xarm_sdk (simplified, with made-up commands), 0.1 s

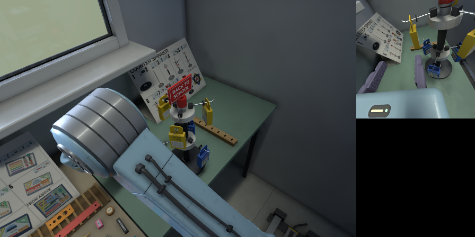R 578 -101 269, 0 -98 -18, -100 0 -1, 65. Base. Camera 128 137 738, 53 -50 -69, -73 -68 -8
arm.set_servo_cartesian([578.2, -100.6, 268.9, -176.3, -79.4, -93.8])
arm.set_gripper_position(771)
base.move(0.0, 0.0, 0.0)

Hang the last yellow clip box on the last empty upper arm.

arm.set_servo_cartesian([585.8, -62.8, 268.9, -176.4, -79.5, -94.0])
arm.set_gripper_position(842)
